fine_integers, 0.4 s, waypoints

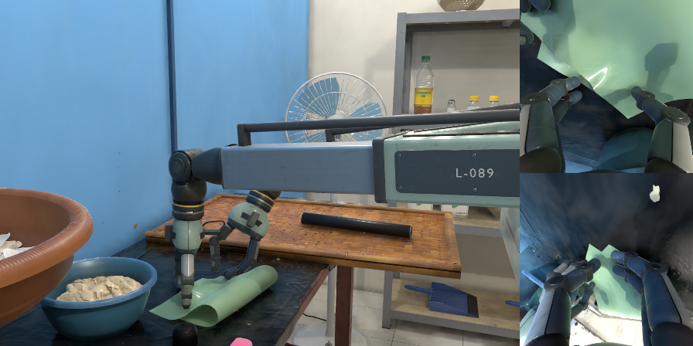R 683 -89 25, 31 49 -81, -80 -33 -50, 15, tips 0 -17 145, 12 14 146, -12 16 147. L 713 21 17, 5 2 -100, -52 85 -1, 71, tips 0 44 145, 12 -45 146, -12 -44 147. Camera 256 808 415, 35 -92 -18, -93 -36 0
68342,-8890,2475,-21577,13077,-235,1457,0,-1658,14535,1152,1415,14622,-1151,1601,14662,71319,2095,1665,-8382,29674,97,7142,0,4431,14541,1152,-4452,14610,-1152,-4390,14662

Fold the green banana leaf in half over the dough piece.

67317,-8731,1827,-21564,13090,-133,2754,0,-1661,14541,1151,4071,15126,-1152,1550,14685,71141,2060,1938,-7781,29923,-970,7306,0,4559,14558,1151,-4432,14635,-1151,-4414,14658
